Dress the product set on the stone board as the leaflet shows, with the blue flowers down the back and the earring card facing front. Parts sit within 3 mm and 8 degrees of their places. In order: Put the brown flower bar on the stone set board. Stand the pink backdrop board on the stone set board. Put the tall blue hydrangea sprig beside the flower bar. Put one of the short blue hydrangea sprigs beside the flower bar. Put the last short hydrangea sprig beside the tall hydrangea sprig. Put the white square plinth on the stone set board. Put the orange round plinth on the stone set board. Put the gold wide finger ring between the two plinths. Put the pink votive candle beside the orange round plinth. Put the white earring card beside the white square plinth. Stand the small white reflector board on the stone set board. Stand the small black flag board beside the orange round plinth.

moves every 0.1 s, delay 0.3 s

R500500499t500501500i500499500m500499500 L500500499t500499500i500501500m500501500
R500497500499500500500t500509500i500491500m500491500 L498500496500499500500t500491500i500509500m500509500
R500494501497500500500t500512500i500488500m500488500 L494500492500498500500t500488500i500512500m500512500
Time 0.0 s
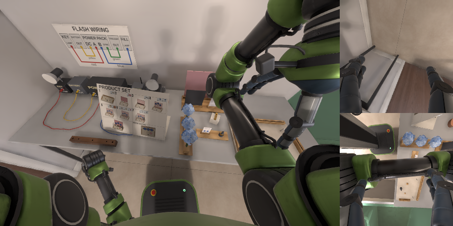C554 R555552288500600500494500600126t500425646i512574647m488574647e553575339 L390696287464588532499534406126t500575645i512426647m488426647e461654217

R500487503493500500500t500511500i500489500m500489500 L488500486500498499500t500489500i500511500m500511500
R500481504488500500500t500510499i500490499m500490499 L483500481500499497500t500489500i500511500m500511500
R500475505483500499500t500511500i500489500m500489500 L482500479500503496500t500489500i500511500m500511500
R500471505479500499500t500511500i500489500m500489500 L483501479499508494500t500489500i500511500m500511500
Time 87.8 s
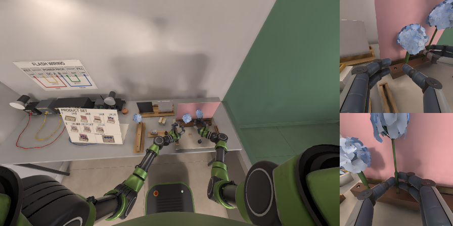C554 R557699376470519593595498531002t500491645i512510645m488511645e559658255 L520696364540526588591501459023t500520645i512481646m488480647e448658247

R500502499
hold
hold
R500499499500500500500
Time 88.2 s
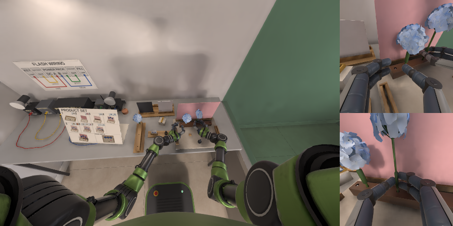C554 R557700376470519593595498531002t500491645i512510645m488511645e559658256 L520696364540526588591501459023t500520645i512481646m488480647e448658247

hold
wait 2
R499500499
R500499499
hold
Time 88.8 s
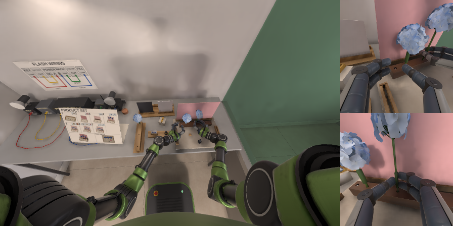C554 R557700376470519593595498531002t500491645i512510645m488510645e559658255 L520696364540526588591501459023t500520645i512481646m488480647e448658247

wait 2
Rt500506498i500495498m500496499 Lt500507500i500493500m500493500
Rt500501500i500499500m500499500 Lt500515500i500485500m500485500
R499499499t500499500i500501500m500501500 Lt500523500i500477500m500478500
Rt500497500i500502500m500502500 Lt500519500i500480500m500481500
Rt500496500i500503500m500504500
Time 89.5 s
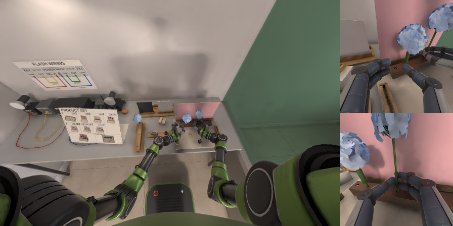C554 R557700376470519593595498531003t500491645i512510646m488511646e559658255 L520696364540526588591501459029t500524645i512477646m488477647e448658247

Rt500492500i500507500m500507500
Rt500492500 Lt500502500i500498500
hold
Rm500502501
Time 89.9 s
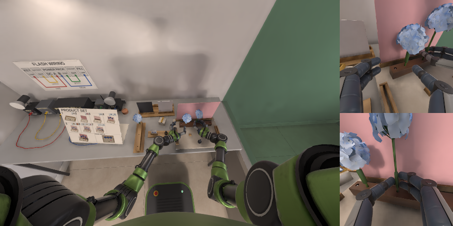C554 R557700376470519593595498531009t500487645i512513646m488514646e559658255 L520696364540526588591501459071t500545646i512456647m488457647e448658247

Ri500501501
R500500498 L498497499
R501500495 L495493500500500501500
R502500490t500499500 L490486502499500501500m500499500
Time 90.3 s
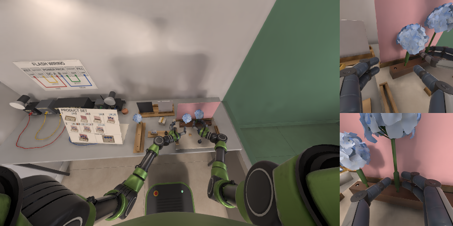C554 R557700376470519593595498531022t500480645i512519646m488519647e559658255 L520696364540526588591501459073t500546646i512455647m488456647e448658247

R504498483499501500500 L483477504498499502500
R504495474 L476467505497499502500
R503490464499502499500 L469458505496498503500
R501486457499503499500 L465450505496498503500
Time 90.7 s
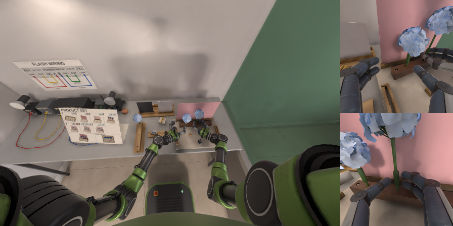C554 R558700374470519593595498531023t500479645i512519647m488519647e558658253 L518693365539527588591502459073t500546646i512455647m488455647e447658245

R498484454498504498500 L464445505495497503500
R495484457 L465444504495497502500
R494486465498503498500 L466443504495497502500
R494489476 L469446503496497502500
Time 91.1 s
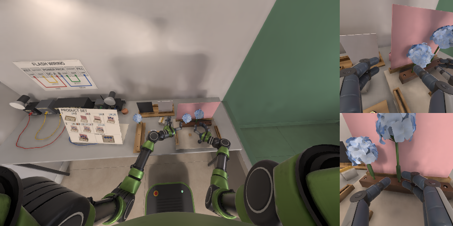C554 R559697362473521594596498528023t500479645i512519647m488519647e553658242 L508679367537532587592503460073t500546646i512455647m488455647e446658243

R496493486 L473451503497497502500
L478460501497497501500
L484471501
L489480500
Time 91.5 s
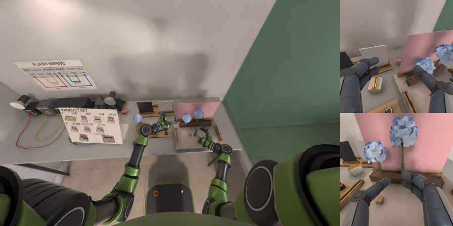C554 R557693354475524594596497526023t500479645i512519647m488519647e548657233 L499662368534537587593503462074t500546646i512455647m488455647e446658244

hold
hold
hold
hold
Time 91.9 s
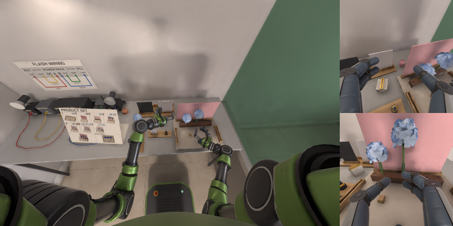C554 R557693353475523594597497526023t500479645i512519647m488519647e547657232 L494655369532539586593503464074t500546646i512455647m488455647e446658245

hold
B500507500
B500520501
B500536501
L493499498 B500549502
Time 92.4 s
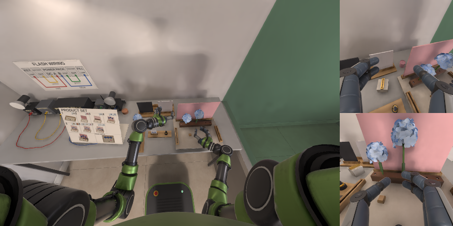C554 R556693353475523594597497526023t500479645i512519647m488519647e547657232 L494655369532539586593503464074t500546646i512455647m488455647e445658245

B500557502
L496499498500500500500 B500558502
B501552502
B501540501
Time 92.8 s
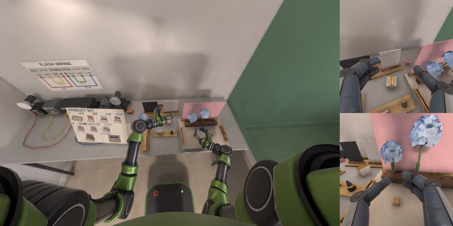C554 R556693353475523594596497526023t500479645i512519647m488519647e547657232 L493655369532538587593503464074t500546646i512455647m488455647e445658245

B500524501
hold
hold
hold
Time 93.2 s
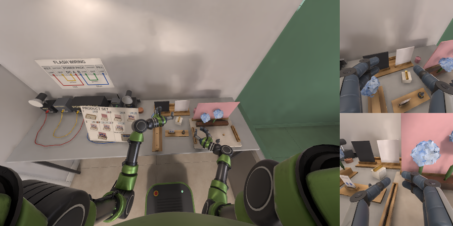C554 R558693353476524594597496526023t500479645i512519647m488519647e550657232 L496655369532539586593502464074t500546646i512455647m488455647e449658245

hold
hold
hold
hold
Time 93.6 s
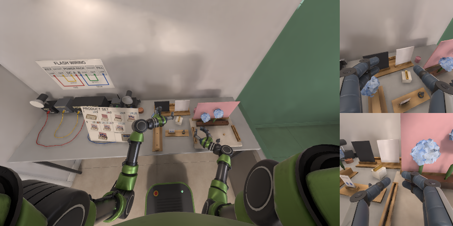C554 R556693353475523594597497526023t500479645i512519647m488519647e546657232 L494655369532539586593503464074t500546646i512455647m488455647e444658245

hold
L501499499
hold
hold
